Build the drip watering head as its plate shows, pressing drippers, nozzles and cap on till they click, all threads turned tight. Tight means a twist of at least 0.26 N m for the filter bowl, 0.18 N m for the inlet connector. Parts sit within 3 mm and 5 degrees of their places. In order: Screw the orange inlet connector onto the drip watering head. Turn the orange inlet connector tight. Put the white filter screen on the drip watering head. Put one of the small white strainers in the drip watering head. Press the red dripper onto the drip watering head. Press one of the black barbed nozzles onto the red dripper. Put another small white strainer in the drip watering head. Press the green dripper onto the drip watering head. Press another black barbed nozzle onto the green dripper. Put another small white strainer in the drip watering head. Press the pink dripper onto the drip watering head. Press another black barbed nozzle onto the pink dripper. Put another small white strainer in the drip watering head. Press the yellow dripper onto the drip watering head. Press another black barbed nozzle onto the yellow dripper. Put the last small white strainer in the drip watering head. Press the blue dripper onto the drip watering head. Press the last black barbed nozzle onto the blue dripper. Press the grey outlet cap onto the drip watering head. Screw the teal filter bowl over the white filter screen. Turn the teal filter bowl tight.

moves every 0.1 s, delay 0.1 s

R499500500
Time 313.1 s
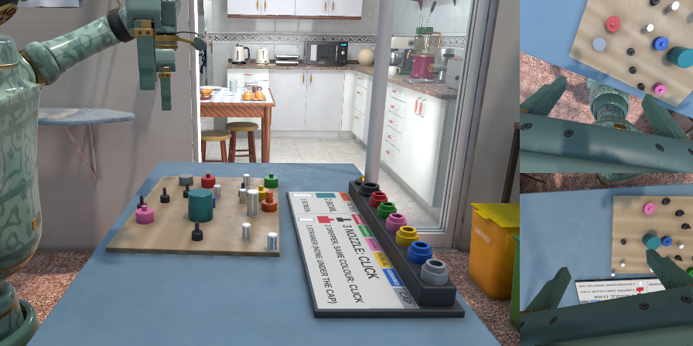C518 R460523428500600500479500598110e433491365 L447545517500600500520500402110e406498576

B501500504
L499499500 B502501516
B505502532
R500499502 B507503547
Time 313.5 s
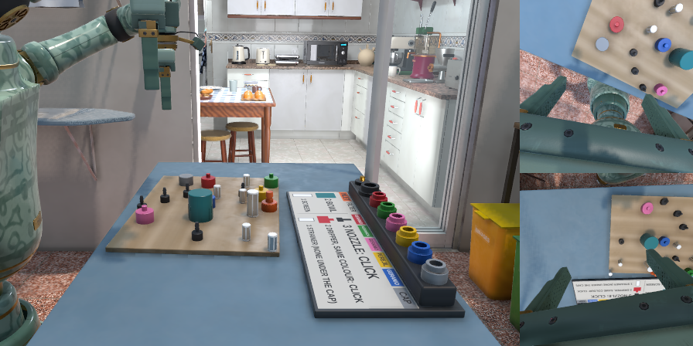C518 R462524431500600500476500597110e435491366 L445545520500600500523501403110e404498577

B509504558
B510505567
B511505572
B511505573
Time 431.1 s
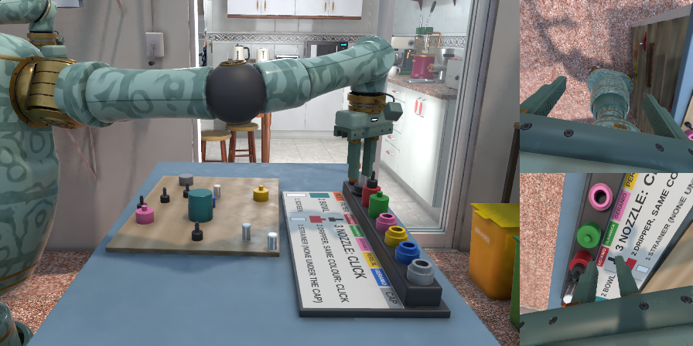C518 R550570460501600500418501443026e494523416 L359545554500600500595500468110e287498549

R449504523500489501500
R449505523500489501500
R449506523500489501500
R449505524500489501500
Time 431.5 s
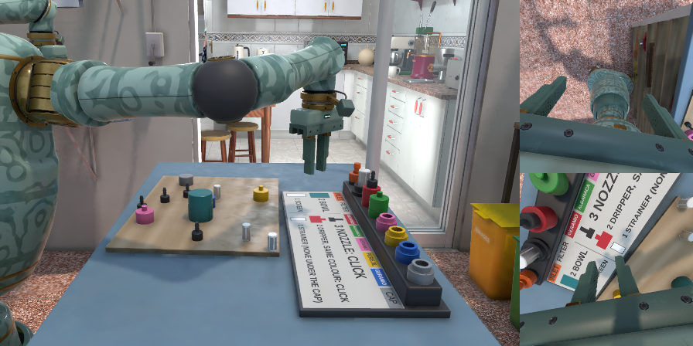C518 R529571470501600500428500430026e491522409 L359545554500600500595500468110e287498549

R450505523500489501500
R450505523501489501500
R449505524501489501500
R449505524500489501500
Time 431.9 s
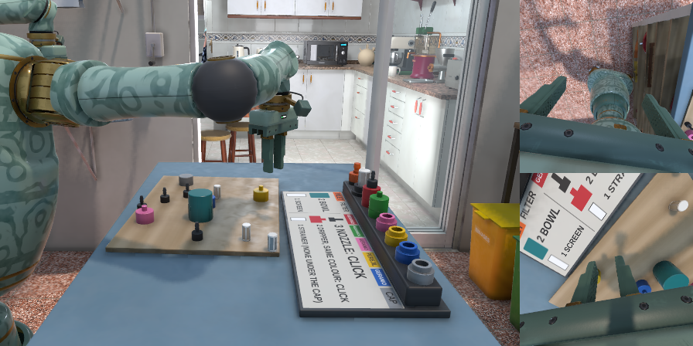C518 R508573480501600500440500420026e491522410 L359545554500600500595500468110e287498549

R450506524500489501500
R450506524500489501500
R450506523500489501500
R450507523500489501500
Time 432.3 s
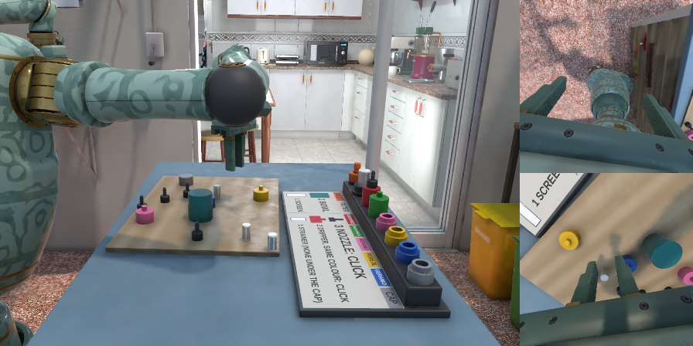C518 R487576490500600500454500411026e495525418 L359545554500600500595500468110e287498549

R451508523501489501500
R457511520501490500500
R465513516500490500500e504511532
R477514511500491501500
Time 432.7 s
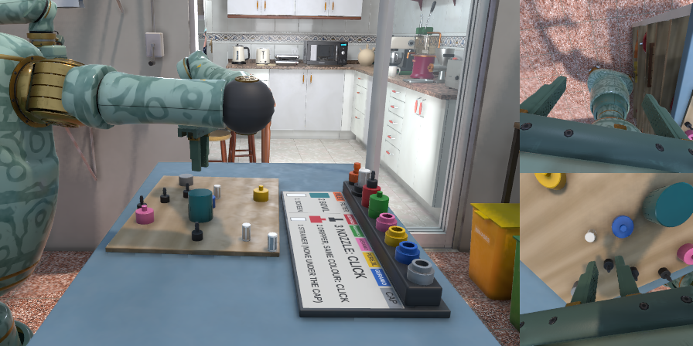C518 R467579499501600500469500405026e498532434 L359545554500600500595500468110e287498549

R487513506500494501500
R494508502500497501500
hold
R499500500
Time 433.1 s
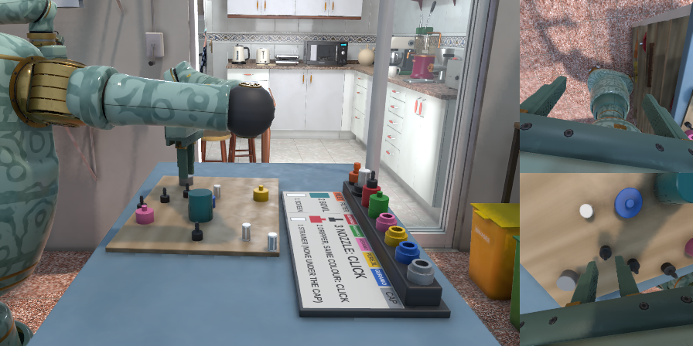C518 R460585502500600500478500403026e498534441 L359545554500600500595500468110e287498549

hold
R500501500
R501506500
R501512500
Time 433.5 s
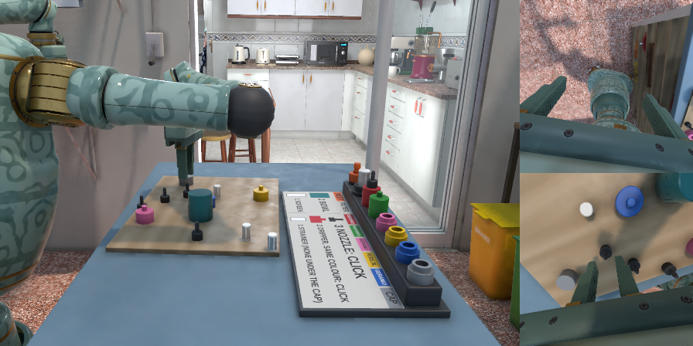C518 R460585502500600500478500402026e498534441 L359545554500600500595500468110e287498549

R500515499
R500514500500500499492
R500511500
R500508500
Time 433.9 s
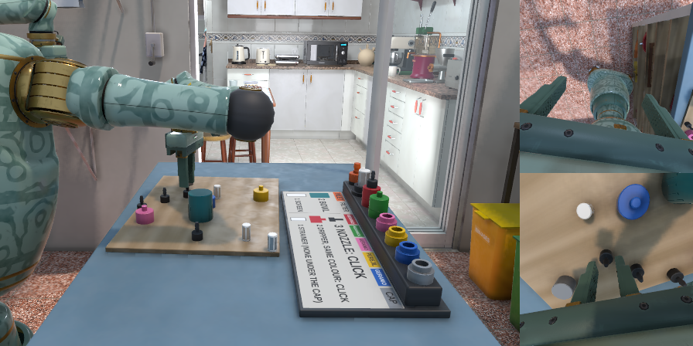C518 R460591502500600500478500402021e498536441 L359545554500600500595500468110e287498549

hold
R499501499
hold
R500500499500500500482
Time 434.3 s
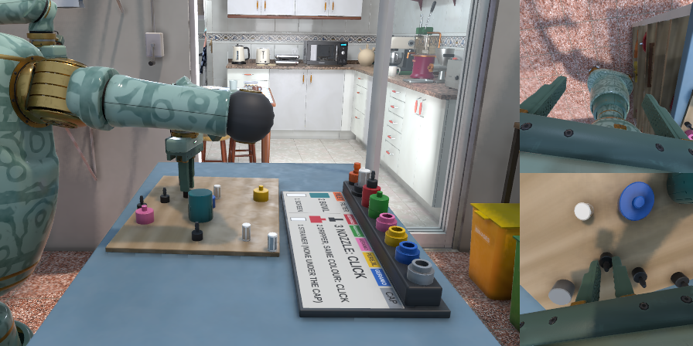C518 R460593503500600500478500402018e498537441 L359545554500600500595500468110e287498549

hold
hold
hold
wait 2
R501489499
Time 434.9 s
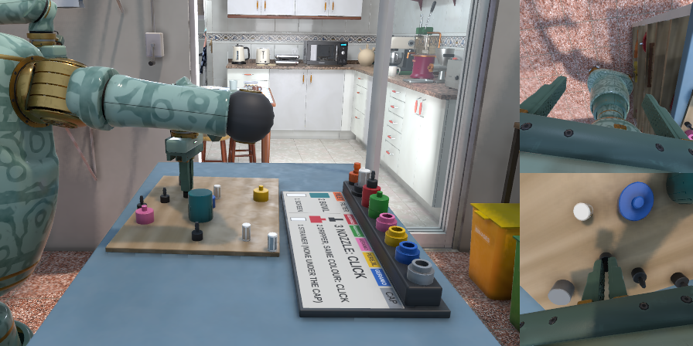C518 R460593502500600500478500402007e498537441 L359545554500600500595500468110e287498549

R504478498
R513471494
R524470488
R536473483
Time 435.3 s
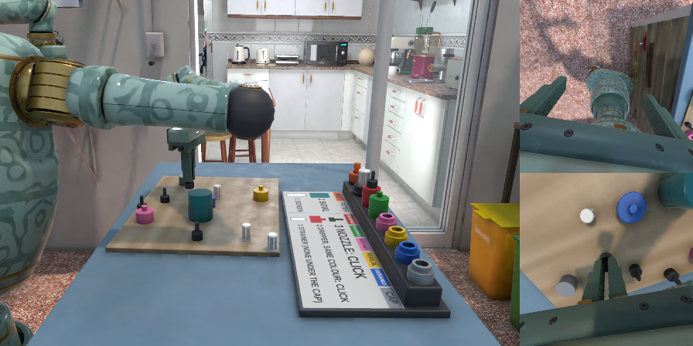C518 R463585501500600500478500402007e498534439 L359545554500600500595500468110e287498549

R543478479500500500500
R548483477
R549487476
R550489476
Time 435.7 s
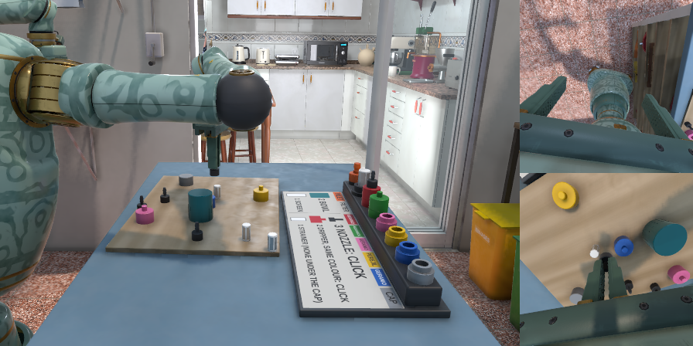C518 R480576493500600500478500402007e496527423 L359545554500600500595500468110e287498549

R550491476
R550491476e492495480
R550490476
R550491477
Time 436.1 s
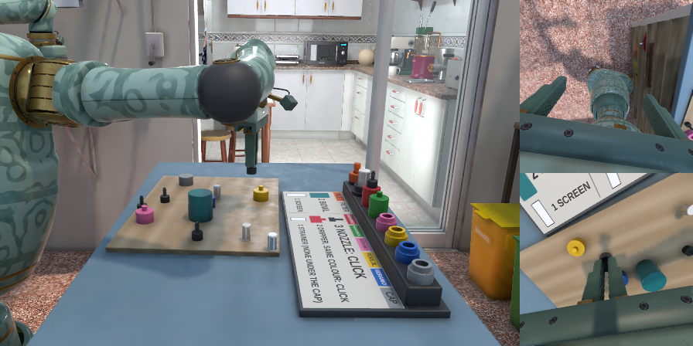C518 R502572483499600500478500402007e492523412 L359545554500600500595500468110e287498549

R550491476
R550491476
R550490477500500499500
R551491477
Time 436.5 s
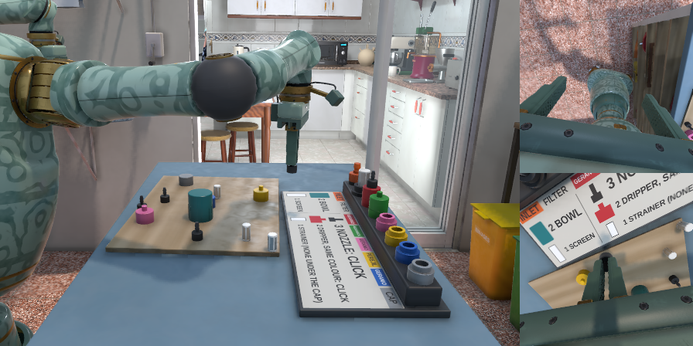C518 R523567473499600500478500402007e491521409 L359545554500600500595500468110e287498549

R551492477
R551493477500500499500
R550494477
R545498479
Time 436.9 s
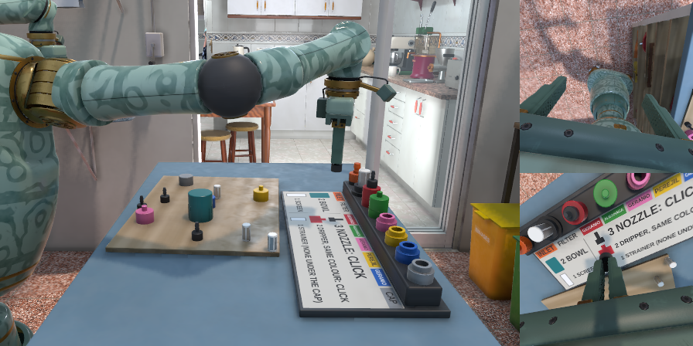C518 R545564463499600501478500402007e493521414 L359545554500600500595500468110e287498549

R537504483
R525510489
R515512494
R507508497
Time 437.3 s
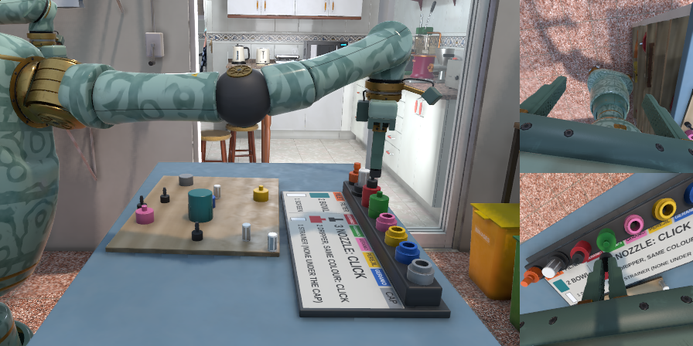C518 R560564456500600501478501402007e497527426 L359545554500600500595500468110e287498549

hold
hold
hold
R500504500
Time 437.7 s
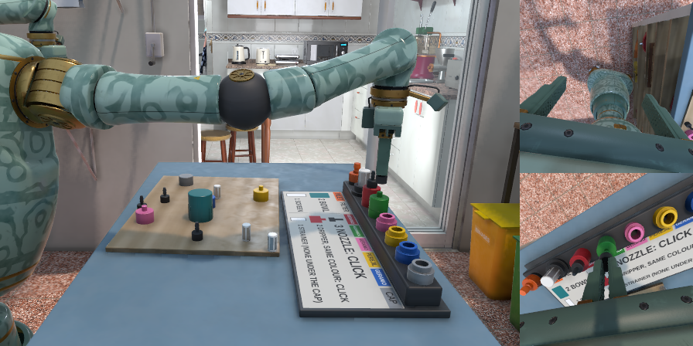C518 R562566455500600500478500402007e497528427 L359545554500600500595500468110e287498549

R500508500
R500509500
R499509500
R499510500
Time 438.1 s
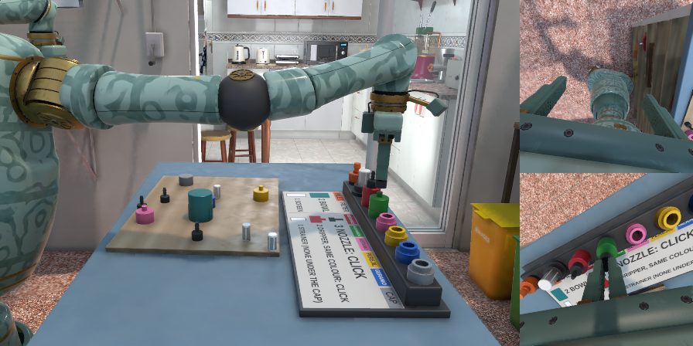C518 R562569455500600500478500402007e497528427 L359545554500600500595500468110e287498549

R500512500
R500513499
R500516500
R500519500
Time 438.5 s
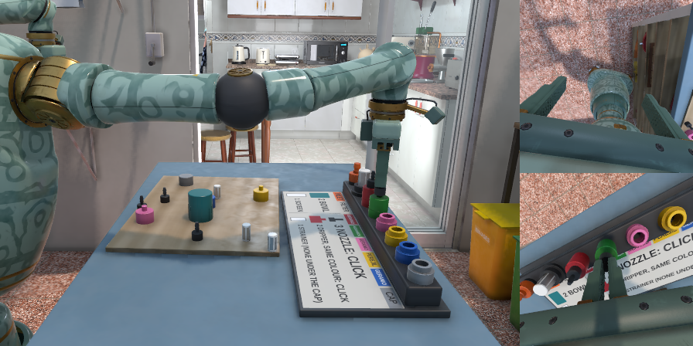C518 R562572455501600501478501402007e496527425 L359545554500600500595500468110e287498549

R500521501
R501520501499500503500
hold
R501513501
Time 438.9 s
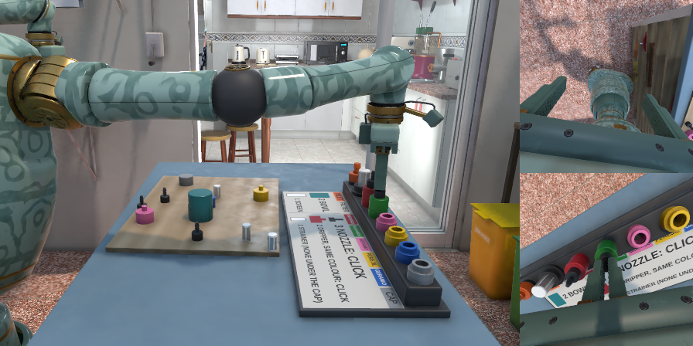C518 R562574455502600501478502403007e496527424 L358545554500600500595500468110e287498549

R501509501
R501508501
hold
hold
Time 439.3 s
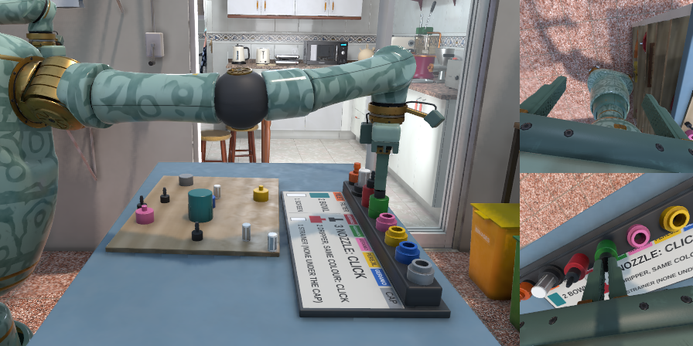C518 R562574455501600501478501403007e496527425 L359545554500600500595500468110e287498549

hold
R501503500
R501499500
R500498500
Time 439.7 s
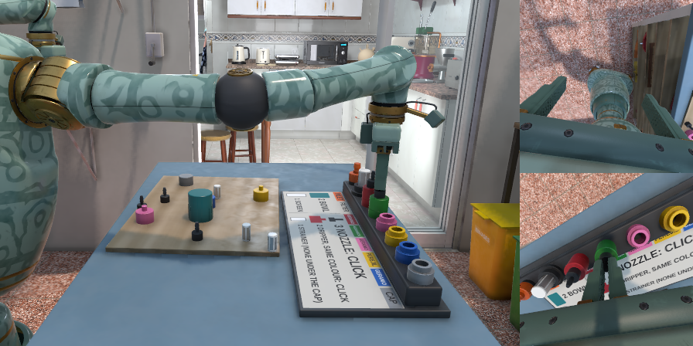C518 R562574455500600500478500403007e496528425 L359545554500600500595500468110e287498549

hold
hold
R499499500
hold
